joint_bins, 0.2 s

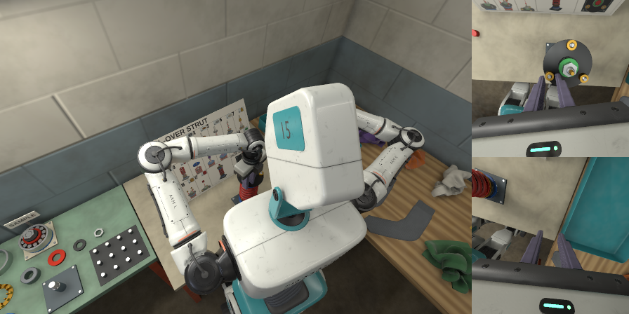R joints 104 76 -91 118 -81 99 22, 372 -349 1027, 0 0 -100, 36 -93 0, 36. L joints 113 8 -97 107 -69 80 118, 324 -32 1025, 0 1 -100, 37 -93 -1, 25. Torso joints 388. Base. Camera -102 238 1856, 54 -27 -80, -42 -91 2

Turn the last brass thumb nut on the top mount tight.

128 128 128 128 128 128 128 71 134 127 121 124 133 122 190 49 128 128 128 128
